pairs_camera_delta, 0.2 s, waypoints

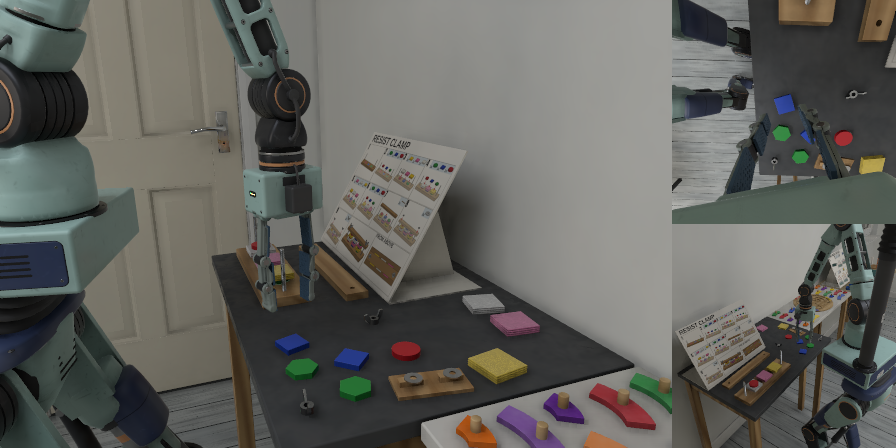R -70 98 763, 2 96 26, 81 -17 56, 51. Base. Camera 386, -3 -96 -26

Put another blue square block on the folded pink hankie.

position x=+1 y=+26 z=+8 rotation rx=-0.3 ry=-1.0 rz=-0.8 | base forward=+0 left=+0 turn_left=+0.0
